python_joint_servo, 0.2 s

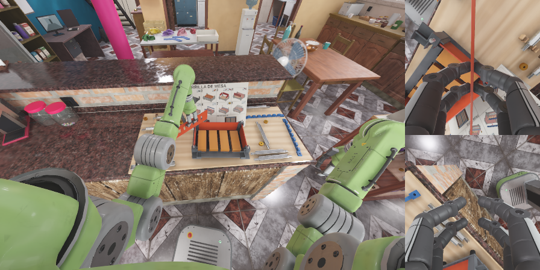R joints 36 -6 91 31 113 156 -84, 440 -460 1112, 0 0 -100, -94 33 0, 16, tips 18 -16 147, 18 16 147, -18 16 147, -18 -16 147. L joints -3 20 81 11 58 -146 -69, 594 171 1146, 0 0 -100, 64 77 0, 0, tips 18 6 146, 18 -7 146, -18 -7 145, -18 6 146. Torso joints 823. Base. Camera 108 12 1664, 62 11 -78, 17 -99 0
right.servo_j([0.633, -0.102, 1.587, 0.540, 1.968, 2.731, -1.467])
right.gripper.move(0.016)
right.move_thumb(0.018, -0.016, 0.147)
right.move_index(0.018, 0.016, 0.147)
right.move_middle(-0.018, 0.016, 0.147)
right.move_ring(-0.018, -0.016, 0.147)
left.servo_j([-0.050, 0.348, 1.412, 0.193, 1.020, -2.547, -1.197])
left.gripper.move(0.000)
left.move_thumb(0.018, 0.006, 0.146)
left.move_index(0.018, -0.007, 0.146)
left.move_middle(-0.018, -0.007, 0.145)
left.move_ring(-0.018, 0.006, 0.146)
torso.move(0.823)
base.move(0.000, 0.000, 0.000)

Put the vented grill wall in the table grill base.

right.servo_j([0.632, -0.104, 1.587, 0.541, 1.969, 2.731, -1.466])
left.servo_j([-0.050, 0.351, 1.412, 0.190, 1.021, -2.549, -1.196])
left.move_thumb(0.018, -0.020, 0.130)
left.move_index(0.018, 0.030, 0.120)
left.move_middle(-0.018, 0.028, 0.121)
left.move_ring(-0.018, -0.028, 0.121)
base.move(0.001, -0.048, 0.123)
